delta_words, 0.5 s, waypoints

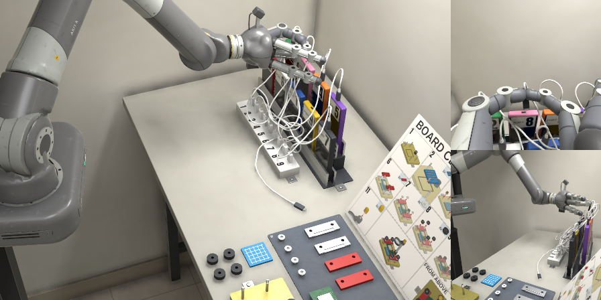R 211 991 1506, 97 8 25, 25 -1 -97, 0, tips 0 -12 157, 30 126 156, 0 7 160, -30 127 155. Base. Camera 1251, 0 67 74, 100 -1 0

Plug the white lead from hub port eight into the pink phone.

R right 5 down 6 away 7 tipaway 2 cw 2 tipright 1t500518487i500500500m500469475r500500500 B500500500
